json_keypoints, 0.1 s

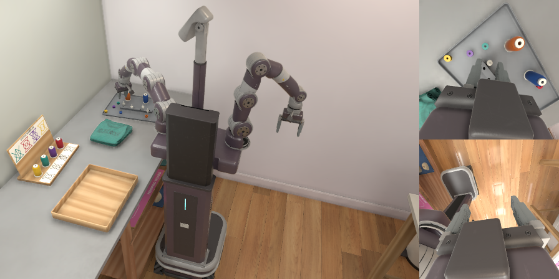R 170 -427 280, 0 0 -100, 0 -100 0, 94. L 466 640 92, 25 28 -93, 75 -67 0, 34. Base. Camera -1284 -294 1316, 76 14 -63, 24 -97 7
{"right": {"points": [170.2, -426.6, 399.7, 170.0, -369.6, 279.7, 170.0, -483.6, 279.7]}, "left": {"points": [436.1, 605.8, 203.0, 486.5, 621.8, 91.9, 446.1, 658.0, 92.1]}, "base": [0.0, 0.0, 0.000]}

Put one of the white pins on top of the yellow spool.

{"right": {"points": [170.3, -426.3, 399.7, 170.2, -369.4, 279.7, 170.2, -483.4, 279.7]}, "left": {"points": [443.0, 604.8, 183.2, 494.4, 620.6, 72.5, 454.5, 657.3, 72.5]}, "base": [0.0, 0.1, 0.000]}
